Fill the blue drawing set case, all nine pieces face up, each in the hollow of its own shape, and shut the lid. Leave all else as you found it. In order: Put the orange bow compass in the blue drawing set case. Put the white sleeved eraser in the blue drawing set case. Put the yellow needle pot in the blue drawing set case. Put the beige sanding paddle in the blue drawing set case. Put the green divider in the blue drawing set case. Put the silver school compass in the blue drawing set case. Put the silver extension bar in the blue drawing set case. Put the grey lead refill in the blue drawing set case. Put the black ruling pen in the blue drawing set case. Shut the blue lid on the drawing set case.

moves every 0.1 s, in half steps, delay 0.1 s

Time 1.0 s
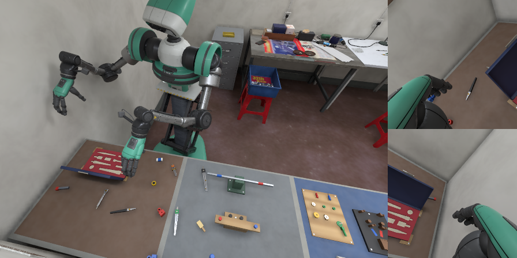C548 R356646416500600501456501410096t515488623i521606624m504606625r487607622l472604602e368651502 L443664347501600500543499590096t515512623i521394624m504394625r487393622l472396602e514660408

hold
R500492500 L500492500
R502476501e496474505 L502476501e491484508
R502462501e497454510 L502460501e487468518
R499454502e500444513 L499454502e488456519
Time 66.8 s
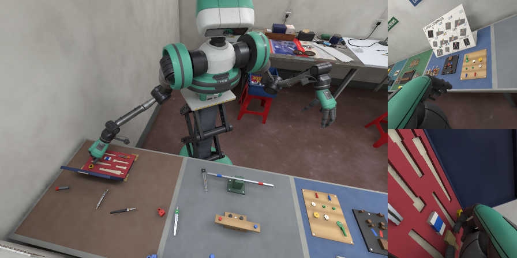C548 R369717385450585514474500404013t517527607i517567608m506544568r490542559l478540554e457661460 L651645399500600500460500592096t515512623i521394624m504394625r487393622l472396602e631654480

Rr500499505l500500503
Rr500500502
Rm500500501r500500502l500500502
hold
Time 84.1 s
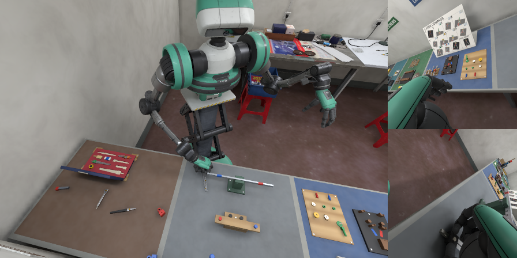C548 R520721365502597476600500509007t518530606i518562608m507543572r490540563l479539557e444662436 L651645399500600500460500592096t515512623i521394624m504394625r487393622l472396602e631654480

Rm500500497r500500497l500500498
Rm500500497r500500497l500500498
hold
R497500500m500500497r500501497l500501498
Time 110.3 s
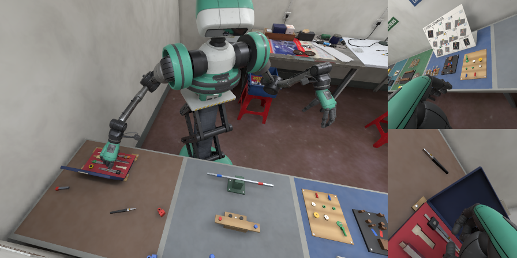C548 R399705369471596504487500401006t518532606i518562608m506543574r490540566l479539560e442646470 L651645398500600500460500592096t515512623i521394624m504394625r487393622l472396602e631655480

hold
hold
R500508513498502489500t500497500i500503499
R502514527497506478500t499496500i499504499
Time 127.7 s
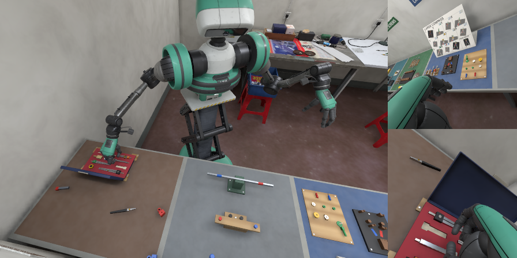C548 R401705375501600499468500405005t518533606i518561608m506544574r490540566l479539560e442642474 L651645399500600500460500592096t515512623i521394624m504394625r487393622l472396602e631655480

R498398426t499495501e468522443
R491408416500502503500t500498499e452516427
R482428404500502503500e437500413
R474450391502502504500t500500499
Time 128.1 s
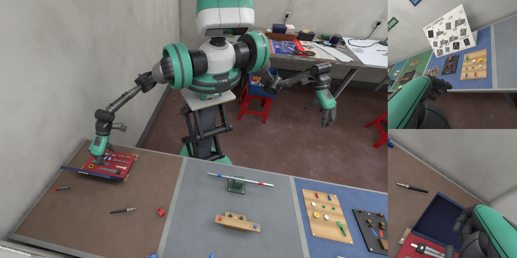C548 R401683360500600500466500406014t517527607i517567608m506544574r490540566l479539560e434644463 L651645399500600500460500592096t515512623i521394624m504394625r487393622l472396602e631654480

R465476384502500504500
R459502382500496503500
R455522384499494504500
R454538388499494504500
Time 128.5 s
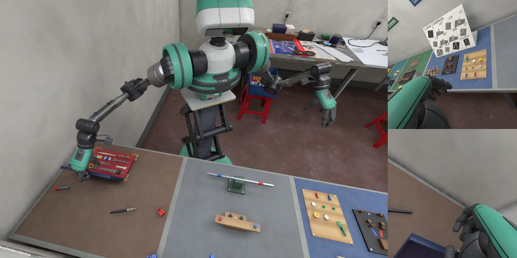C548 R394677336498600501467501406014t517527606i517567608m506544574r490540566l479539560e422641440 L651645399500600500460500592096t515512623i521394624m504394625r487393622l472396602e631654480

R453548395499492504500
R456554402499490504500
R461550418499492504500
R468540439498494506500
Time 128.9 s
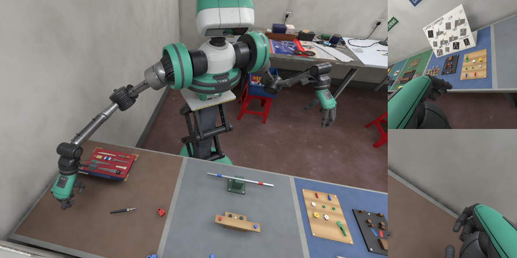C548 R384686313496600502472501404014t517527606i517567608m506544574r490540566l479539560e418635416 L651645399500600500460500592096t515512623i521394624m504394625r487393622l472396602e631654480

R479526464498494506500
R492512487
hold
R502504501
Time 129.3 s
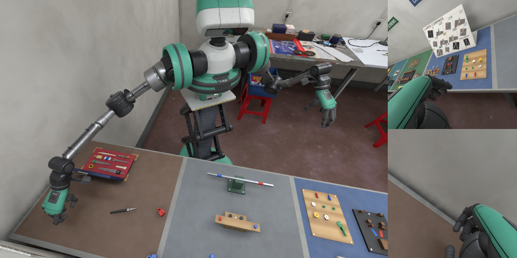C548 R379691304494600502476500403014t517527606i517567608m506544574r490540566l479539560e420633404 L651645398500600500460500592096t515512623i521394624m504394625r487393622l472396602e631654480

hold
hold
hold
hold
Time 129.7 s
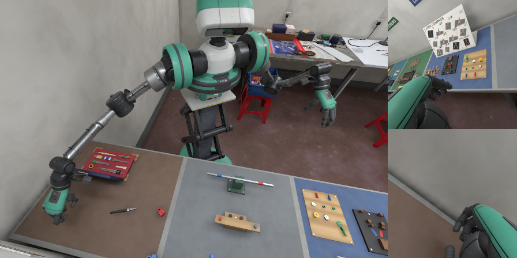C548 R379691304493600501476500403014t517527606i517567608m506544574r490540566l479539560e420633404 L651645399500600500460500592096t515512623i521394624m504394625r487393622l472396602e631654480

B497498501
B491495504
B483491507
R495500504 B476487509
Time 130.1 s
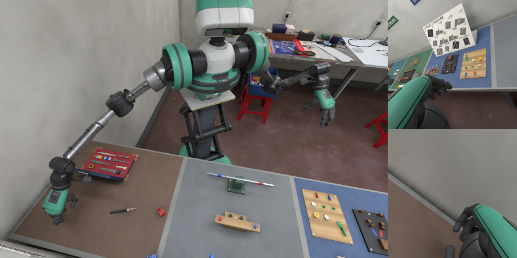C548 R379691304493600502476500403014t517527606i517567608m506544574r490540566l479539560e419633405 L650645400500600500460500592096t515512623i521394624m504394625r487393622l472396602e629654482

B470484511
B466481514
B461478516
B458476517
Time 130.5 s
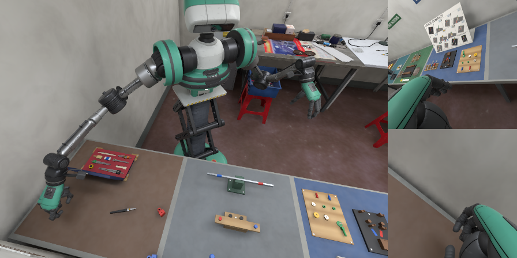C548 R372691309493600501480500402014t517527606i517567608m506544574r490540566l479539560e410633409 L640645415500600500456500590096t515512623i521394624m504394625r487393622l472396602e617654494

B455474518
B453473519
B452473519
B452474519
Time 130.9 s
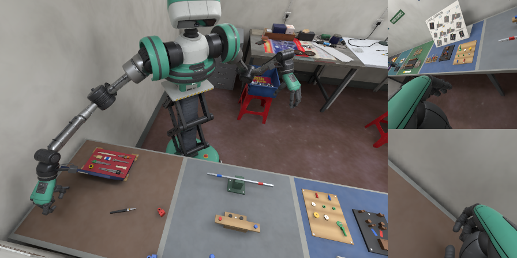C548 R362691314493600501485500401014t517527606i517567608m506544574r490540566l479539560e395633416 L623645434500600500452500587096t515512623i521394624m504394625r487393622l472396602e597654511

B454474518
B456475518
B459477516
B463479515
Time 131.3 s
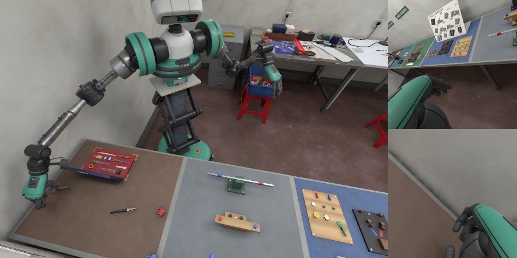C548 R352691319493600500491500400014t517527606i517567608m506544574r490540566l479539560e379633422 L606645453500600500447500585096t515512623i521394624m504394625r487393622l472396602e576654529

B469482513
B474486511
B480489508
B486492505
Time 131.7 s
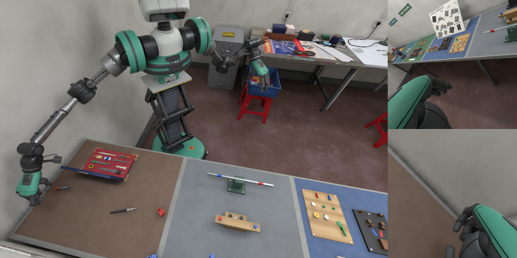C548 R345692321493600500494500400014t517527606i517567608m506544574r490540566l479539560e368633426 L594644465500600500444500583096t515512623i521394624m504394625r487393622l472396602e560654540

hold
hold
hold
hold
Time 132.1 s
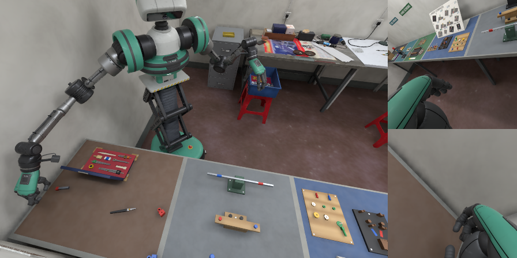C548 R343692322493600500495500400014t517527606i517567608m506544574r490540566l479539560e365633427 L592645467500600500443500582096t515512623i521394624m504394625r487393622l472396602e556654543

hold
hold
hold
hold
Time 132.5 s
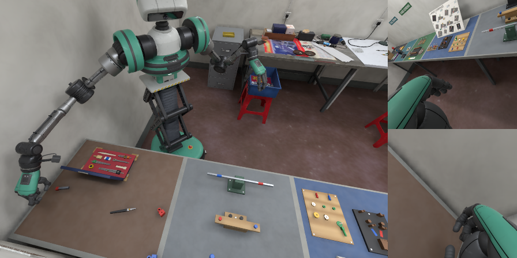C548 R344691322493600500495500400014t517527606i517567608m506544574r490540566l479539560e365633427 L592645467500600500443500582096t515512623i521394624m504394625r487393622l472396602e556654543

hold
R499510482500494503500
R497518470500488503500
R499506492499484504500
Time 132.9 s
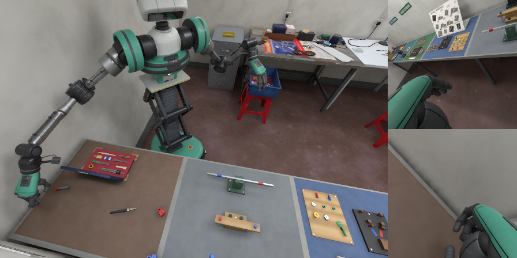C548 R343693319492600500498500400014t517527606i517567608m506544574r490540566l479539560e366633425 L592645467500600500443500582096t515512623i521394624m504394625r487393622l472396602e556654543

R501492526499482504500
R486492552499484504500
R468500559499490504500
R464516545499494504500
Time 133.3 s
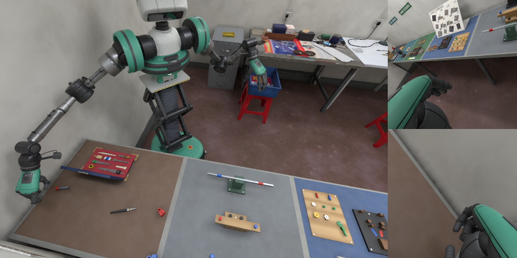C548 R341693325489599498510499400014t517527606i517567608m506544574r490540566l479539560e364633428 L592645467500600500443500582096t515512623i521394624m504394625r487393622l472396602e556654543

R472528524500498503500
R487522508
R496508502
hold
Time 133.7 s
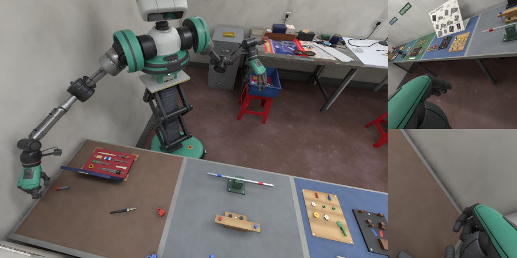C548 R337697330487599498511499401014t517527606i517567608m506544574r490540566l479539560e362635433 L592645467500600500443500582096t515512623i521394624m504394625r487393622l472396602e556654543

hold
hold
hold
R506520512
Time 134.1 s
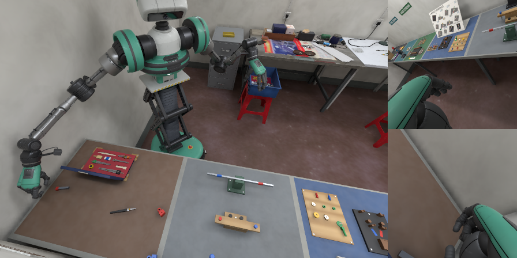C548 R336697330487599498511500401014t517527606i517567608m506544574r490540566l479539560e362635433 L592645467500600500443500582096t515512623i521394624m504394625r487393622l472396602e556654543

R512542524501500498500
R514558535501502496500
R514562538501502496500
R511566538
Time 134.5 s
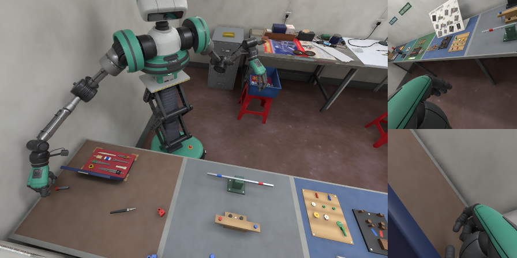C548 R339706335489599499510500401014t517527606i517567608m506544574r490540566l479539560e363639437 L592645467500600500443500582096t515512623i521394624m504394625r487393622l472396602e556654543

R508562529
R504550515
R502536504
R500526500
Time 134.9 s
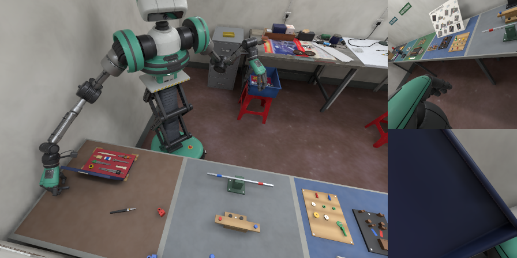C548 R340718340490599499510500401014t517527606i517567608m506544574r490540566l479539560e365644440 L592645467500600500443500582096t515512623i521394624m504394625r487393622l472396602e556654543

R500520500
R500514500
R500510500
hold
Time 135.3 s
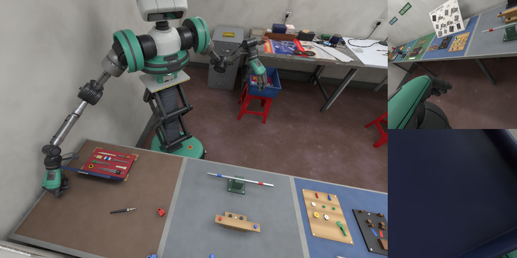C548 R340721340490599499510500401013t517527606i517567607m506544574r490540566l479539560e367645438 L592645467500600500443500582096t515512623i521394624m504394625r487393622l472396602e556654543

R500508503
hold
Ri500501502
R500506503t500500501
R502498504
R502488504
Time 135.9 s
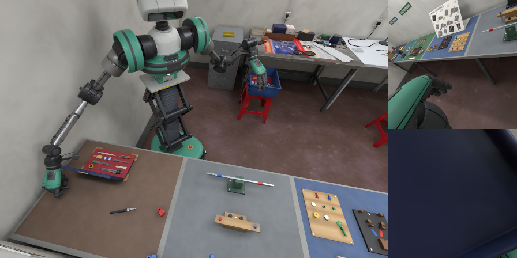C548 R340721340490599499510500401013t517527606i517567607m506544574r490540566l479539560e368645438 L592645467500600500443500582096t515512623i521394624m504394625r487393622l472396602e556654543

R502488504
hold
Ri500500499
Rt500503499i500496499
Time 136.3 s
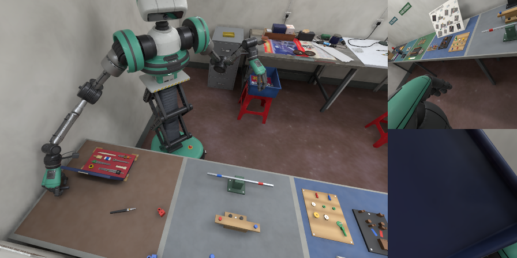C548 R340720341490599499510500401014t517527607i517568609m506544574r490540566l479539560e366645440 L592645467500600500443500582096t515512623i521394624m504394625r487393622l472396602e556654543

Rt500505499i500494499
hold
Rt500503500i500495500
Ri500495500
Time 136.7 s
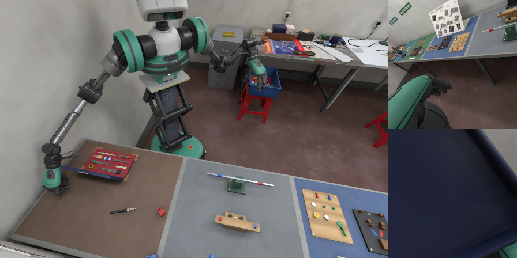C548 R340720341490599499510500401007t517531606i518562608m506544574r490540566l479539560e366645440 L592645467500600500443500582096t515512623i521394624m504394625r487393622l472396602e556654543

Rt500501500
Rt500502500i500495500
Rt500503500i500495500
Rt500504500i500495500
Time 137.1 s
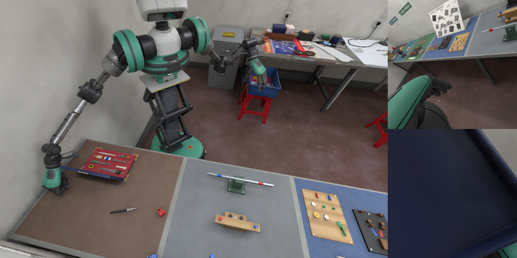C548 R340720341490599499510500401002t517533606i518557608m506544574r490540566l479539560e366645440 L592645467500600500443500582096t515512623i521394624m504394625r487393622l472396602e556654543

Rt500501500i500499500
Rt501501499i501498498m500500499l500500499
Rt501504497i501495496m500500497r500500497l500500498
Rt501505497i501494496l501500497
Rm500500497r500500497
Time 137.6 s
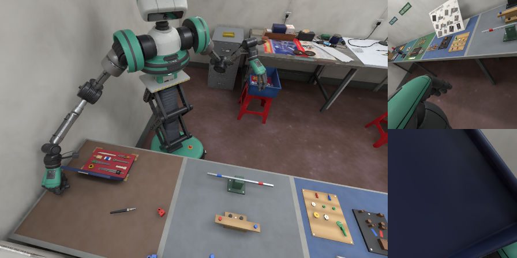C548 R340719341490599499510500401001t518534606i519556608m506544573r490540565l479539559e366645440 L592645467500600500443500582096t515512623i521394624m504394625r487393622l472396602e556654543

Rt500506497i501493497m500500497r500500497l501501497
Rm500500497r500500497
Rm500500497r500500497l500500498
R500496500m500500497r500500497l500500498
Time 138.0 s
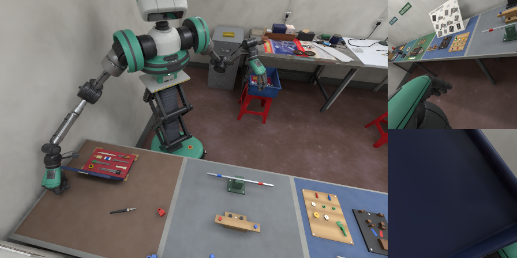C548 R340719341490599499510500401000t518534606i519555608m507544569r490540561l479540555e366645440 L592645467500600500443500582096t515512623i521394624m504394625r487393622l472396602e556654543

R498478499
R499456494m500500497r500501497l500501498e480480510
R503440490500498500500
R509432482500494500500m500500497l500501498
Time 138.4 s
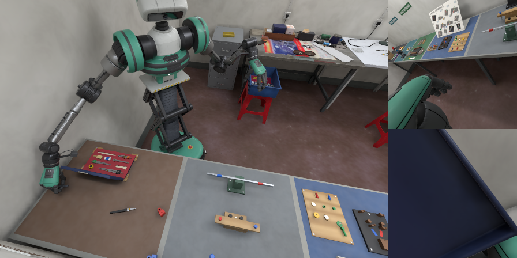C548 R340715340490599499510500401000t518534606i519555608m507544566r491540558l479540553e364643442 L592645467500600500443500582096t515512623i521394624m504394625r487393622l472396602e556654543

R518428469500488500500m500501498r499501499
R530430457500480500500
R544432451500466500500
R554436455500452500500r500502499l500501499
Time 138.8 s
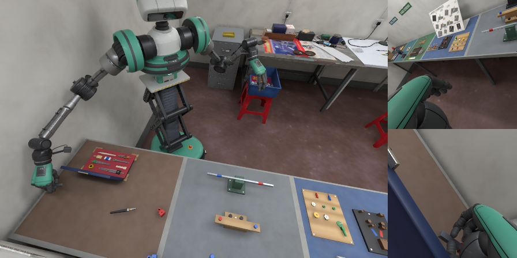C548 R344700334489599498519500402001t518534606i519555608m507545563r490541557l479541551e361638439 L592645467500600500443500582096t515512623i521394624m504394625r487393622l472396602e556654543

R558436473500444500500
R555438494501440498500
R552440511501438498500
R549442522500438497500
